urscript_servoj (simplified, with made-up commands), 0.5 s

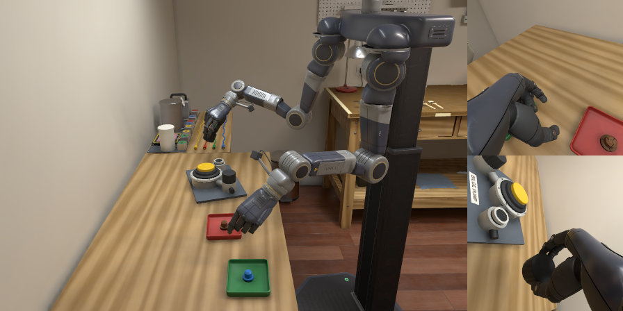R joints 40 26 -4 78 53 -82 -96, 540 -360 136, 45 -4 -89, 53 82 23, 43, tips 15 17 124, 24 75 125, 7 75 126, -10 43 56, -22 42 51. L joints -16 4 37 97 6 -55 32, 517 307 89, 36 -35 -87, -69 -72 0, 28, tips 15 -17 124, 15 -77 125, 6 -43 74, -10 -41 65, -22 -39 59. Torso joints 729. Base. Camera 629 1219 692, -11 -92 -39, -99 13 -3
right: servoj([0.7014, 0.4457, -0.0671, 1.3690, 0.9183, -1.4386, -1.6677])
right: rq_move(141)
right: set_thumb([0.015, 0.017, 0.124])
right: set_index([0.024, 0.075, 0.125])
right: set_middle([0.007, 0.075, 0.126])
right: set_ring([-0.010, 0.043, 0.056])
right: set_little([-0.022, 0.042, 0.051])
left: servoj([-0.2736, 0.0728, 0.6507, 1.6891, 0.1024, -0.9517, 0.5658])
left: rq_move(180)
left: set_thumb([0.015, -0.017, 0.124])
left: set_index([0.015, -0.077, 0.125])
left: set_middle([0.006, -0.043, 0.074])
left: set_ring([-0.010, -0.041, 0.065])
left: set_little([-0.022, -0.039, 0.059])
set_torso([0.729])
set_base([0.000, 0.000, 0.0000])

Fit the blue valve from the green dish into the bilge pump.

right: servoj([0.7014, 0.4467, -0.0671, 1.3705, 0.9180, -1.4401, -1.6657])
right: rq_move(182)
right: set_thumb([0.017, 0.040, 0.119])
right: set_index([0.022, 0.063, 0.123])
right: set_middle([0.007, 0.063, 0.123])
right: set_little([-0.021, 0.042, 0.051])
left: servoj([-0.1990, 0.1287, 0.8449, 1.6077, 0.0931, -0.8997, 0.5113])
left: set_thumb([0.016, -0.017, 0.124])
left: set_middle([0.006, -0.044, 0.074])
left: set_little([-0.022, -0.039, 0.060])
set_base([0.000, 0.000, -0.0003])
